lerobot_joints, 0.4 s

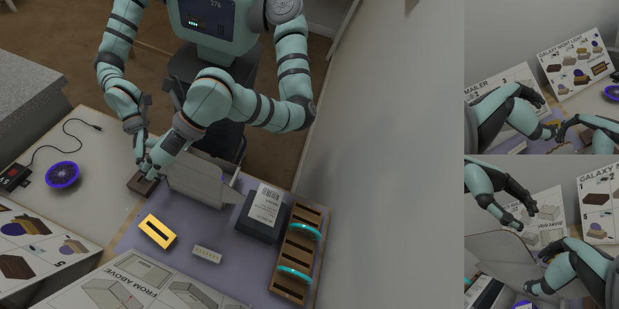R joints 51 16 -35 91 55 -60 100, 553 102 175, -6 89 -46, 98 -3 -18, 48, tips 13 9 105, 18 69 106, 3 70 105. L joints 63 39 -26 95 83 -97 83, 597 106 259, -2 -42 -91, -100 3 0, 44, tips 13 -11 104, 17 -67 105, 4 -68 105. Torso joints 250. Base. Camera 792 312 704, -54 -11 -84, -36 93 10
{"right_j1.pos": 51.0, "right_j2.pos": 16.0, "right_j3.pos": -35.4, "right_j4.pos": 91.2, "right_j5.pos": 55.1, "right_j6.pos": -60.3, "right_j7.pos": 100.2, "right_grip.pos": 59, "right_thumb_x.pos": 12.9, "right_thumb_y.pos": 9.0, "right_thumb_z.pos": 104.5, "right_index_x.pos": 17.8, "right_index_y.pos": 69.1, "right_index_z.pos": 105.6, "right_middle_x.pos": 3.4, "right_middle_y.pos": 69.7, "right_middle_z.pos": 105.2, "left_j1.pos": 63.0, "left_j2.pos": 38.9, "left_j3.pos": -25.5, "left_j4.pos": 95.1, "left_j5.pos": 82.7, "left_j6.pos": -97.3, "left_j7.pos": 82.9, "left_grip.pos": 54, "left_thumb_x.pos": 13.0, "left_thumb_y.pos": -11.3, "left_thumb_z.pos": 104.1, "left_index_x.pos": 17.2, "left_index_y.pos": -67.4, "left_index_z.pos": 105.1, "left_middle_x.pos": 3.8, "left_middle_y.pos": -67.7, "left_middle_z.pos": 105.1, "t1.pos": 249.8, "forward.pos": 0.0, "left.pos": 0.0, "turn_left.pos": 0.0}

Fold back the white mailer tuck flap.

{"right_j1.pos": 50.7, "right_j2.pos": 15.9, "right_j3.pos": -35.4, "right_j4.pos": 91.7, "right_j5.pos": 54.6, "right_j6.pos": -60.5, "right_j7.pos": 100.6, "right_grip.pos": 60, "right_thumb_x.pos": 13.1, "right_thumb_y.pos": 9.3, "right_thumb_z.pos": 104.4, "right_index_x.pos": 17.8, "right_index_y.pos": 69.3, "right_index_z.pos": 105.6, "right_middle_x.pos": 3.4, "right_middle_y.pos": 69.8, "right_middle_z.pos": 105.1, "left_j1.pos": 62.2, "left_j2.pos": 39.4, "left_j3.pos": -25.5, "left_j4.pos": 96.7, "left_j5.pos": 82.7, "left_j6.pos": -97.5, "left_j7.pos": 83.7, "left_grip.pos": 54, "left_thumb_x.pos": 13.1, "left_thumb_y.pos": -10.5, "left_thumb_z.pos": 103.8, "left_index_x.pos": 17.2, "left_index_y.pos": -67.5, "left_index_z.pos": 105.1, "left_middle_x.pos": 3.8, "left_middle_y.pos": -67.8, "left_middle_z.pos": 105.1, "t1.pos": 249.8, "forward.pos": 0.0, "left.pos": 0.1, "turn_left.pos": 0.0}
